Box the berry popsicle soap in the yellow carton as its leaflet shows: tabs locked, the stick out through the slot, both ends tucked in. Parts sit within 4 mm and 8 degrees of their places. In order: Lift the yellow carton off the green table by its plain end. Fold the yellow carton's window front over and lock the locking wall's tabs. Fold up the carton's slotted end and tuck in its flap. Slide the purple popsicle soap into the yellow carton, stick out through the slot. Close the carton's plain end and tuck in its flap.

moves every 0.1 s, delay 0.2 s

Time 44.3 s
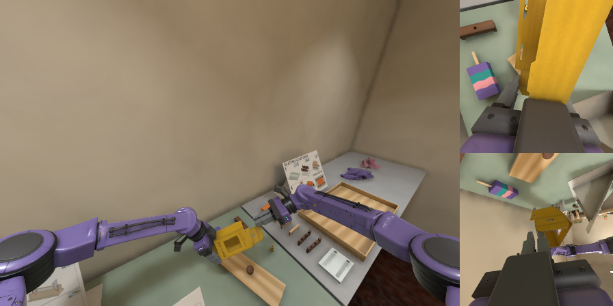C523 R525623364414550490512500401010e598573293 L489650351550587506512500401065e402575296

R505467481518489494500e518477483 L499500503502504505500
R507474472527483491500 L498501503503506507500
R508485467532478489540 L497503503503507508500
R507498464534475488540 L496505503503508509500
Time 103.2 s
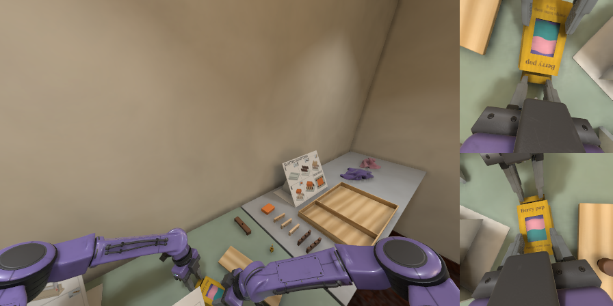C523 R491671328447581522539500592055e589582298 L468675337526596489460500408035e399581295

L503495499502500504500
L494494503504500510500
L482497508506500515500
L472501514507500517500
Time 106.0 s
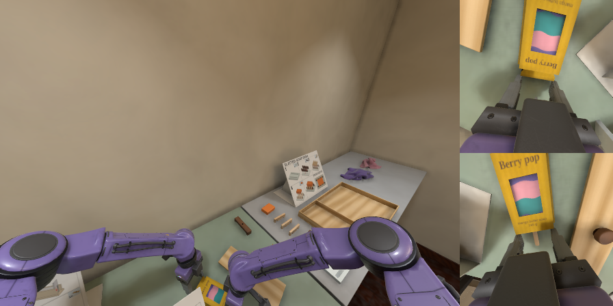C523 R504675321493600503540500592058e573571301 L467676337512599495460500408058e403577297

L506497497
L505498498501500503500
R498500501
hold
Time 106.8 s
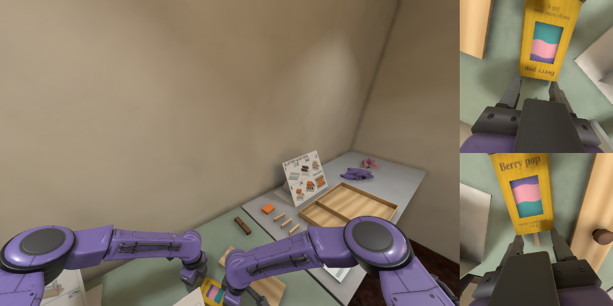C523 R504675322494600502540500592058e572571301 L470675336506600497460500408058e407575299

R506496498501500503500 L493497503499500498500
R513491494502500504522 L486491506499500496522
R520475492502500505500e534482489 L480475509498500495500
R521459490502500505500e539474484 L479459509498500495500
R517449492502500504500e536471482 L483450507
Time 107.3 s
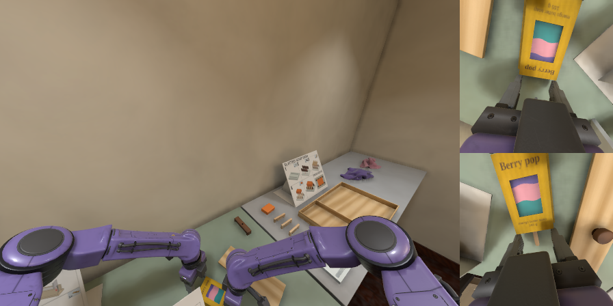C523 R505673321492600503540500592080e576568300 L468673337508600496460500408075e404575297

R512449494 L488450504499500497500
R508460496501500502500 L493460502499500498500
R504471498 L495471502
R502484499 L497483501
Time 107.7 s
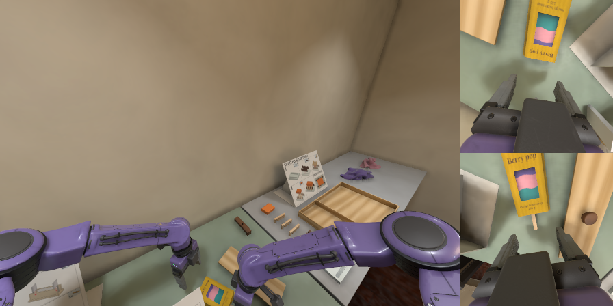C523 R510660319488599505540500592080e586560295 L463660340512599495460500408080e397570292

R501492500
R501497500
hold
hold
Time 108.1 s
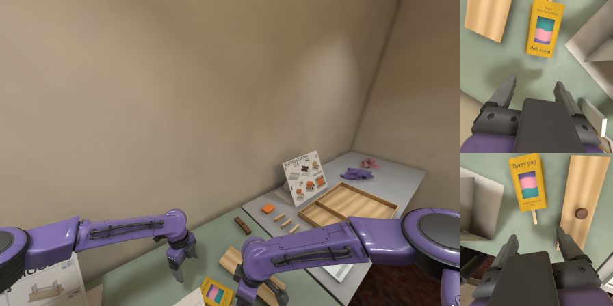C523 R511654318487599506540500592080e588558293 L462654340513599494460500408080e397568291

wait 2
R499504500500500499460 L507502498498500497475
R497509501499500499460 L514504494497500492500
R494519502499499498460 L527508488494500486500e497518502
R492528504499499497488 L537512484491500480500
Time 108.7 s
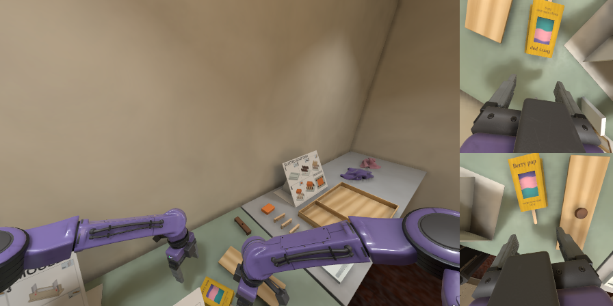C523 R511654318487599505540500592059e587558294 L462654339514599494460500408062e397568291

R491536504499499496500e478521514 L544517480489500476500
R490541504499500496500e476526515 L546522480489500475500
R491543504499500497500 L542527481490500477500
R493542503499500498500 L536530484492500480500
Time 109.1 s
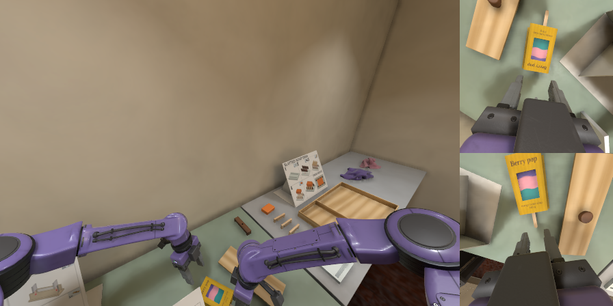C523 R509662319490599504539500592032e581563297 L473658335532593485460499408055e396576292

R495537502499500498500 L526531488494500486500
R497531501 L517529492497500490500
R498522500 L509523496
R499515500 L504516498
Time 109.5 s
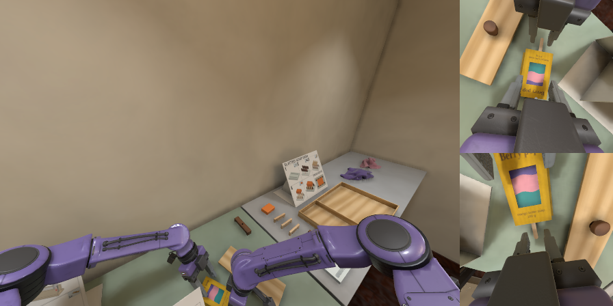C523 R507675320493600502539500592032e575570300 L483666330550584477460499409055e398586294

R500508500 L501510499500500499500
hold
hold
hold
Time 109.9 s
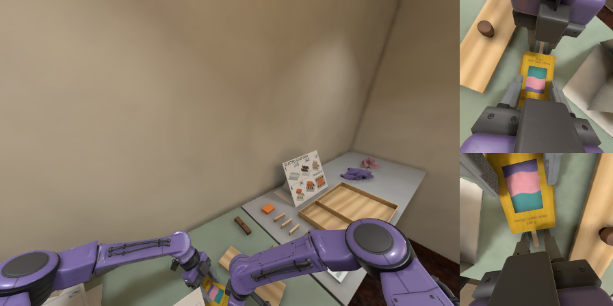C523 R507679321494600502539500592032e574573301 L485671330553582477460500408055e398588294

hold
R500500500500500500477
hold
R500500501
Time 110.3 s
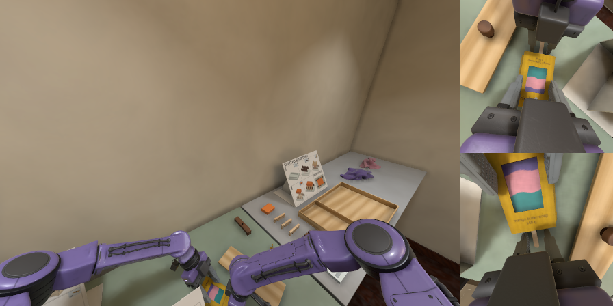C523 R507680320494600503539500592011e573573302 L485671330553582477460500408055e398588294

hold
hold
R499500501500500500497
R498500502500500500507
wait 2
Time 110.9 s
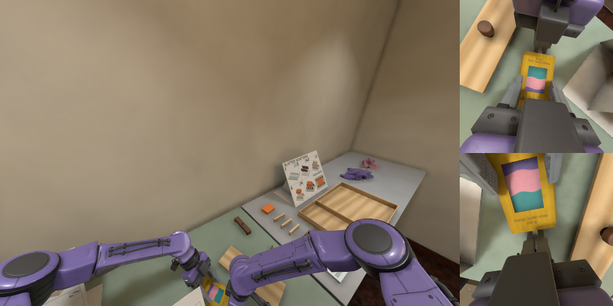C523 R507680321494600503539500592009e573573302 L485671330553582477460500408055e398588295

R499500501
hold
hold
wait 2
R500500501500500500523
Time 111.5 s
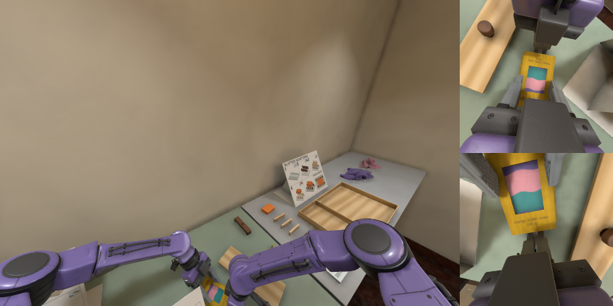C523 R506680321494600503539500592009e573573302 L485671330553582477460500408055e398588294

hold
hold
hold
R500497500 L500501500500500501500
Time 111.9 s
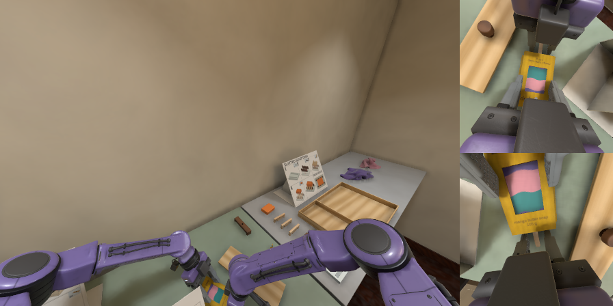C523 R506680321494600503539500592032e573573302 L485671330553582477460500408055e398588294

R501490500 L498495500
R502478500500500501540e511488496 L492485503502500505525
R505464498501500502540e519478492 L481473508504500510500
R507454497501500503540e524474489 L469464514508499517500
R510449494502500503512e527471486 L458463518510499523500
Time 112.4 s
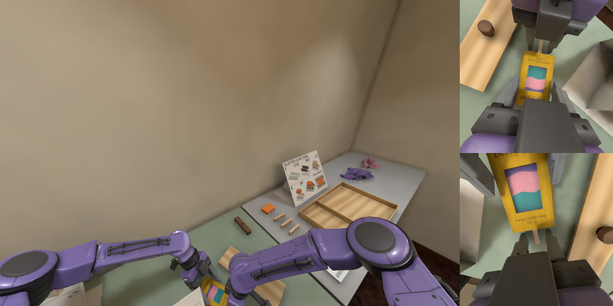C523 R507675320493600503539500592068e575570300 L483668330550584478460500408080e398585293

R511452494501500504500e528472484 L453467520511499526500e496460493
R511458495501500504500e527476484 L453473521511499526500
R510467496501500503500e523482486 L458480519510500523500
R507476497501500502500 L468486515508500518500
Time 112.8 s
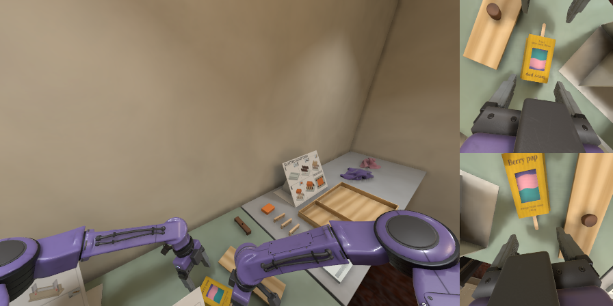C523 R509660319489599505539500592080e583561296 L470658336529595487461500408080e396574292

R505485498 L478491510505500512500
hold
hold
hold
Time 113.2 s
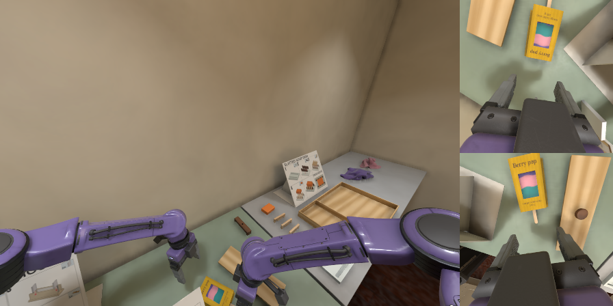C523 R511654318487599506539500592080e588558293 L462654340514599494461500408080e396568291

L499500500500500501500
hold
hold
hold
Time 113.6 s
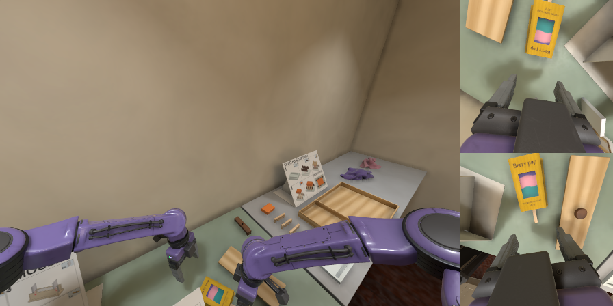C523 R511654318487599506539500592080e588558293 L462654340513599494461500408080e396568291

hold
hold
R500500499 L500500499
hold
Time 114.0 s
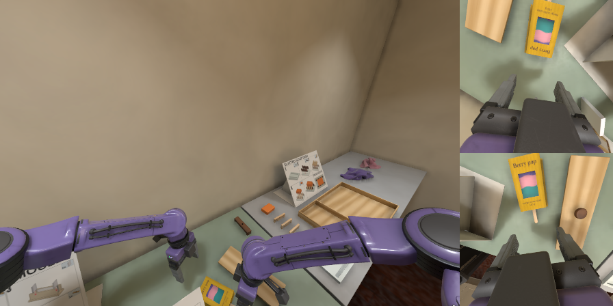C523 R511654318487599506539500592080e588558293 L462654340513599494461500408080e396568291

hold
hold
hold
hold
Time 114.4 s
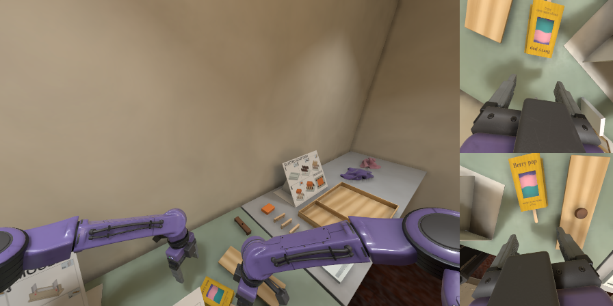C523 R511654318487599506539500592080e588558293 L462654339513599494461500408080e396568291

done
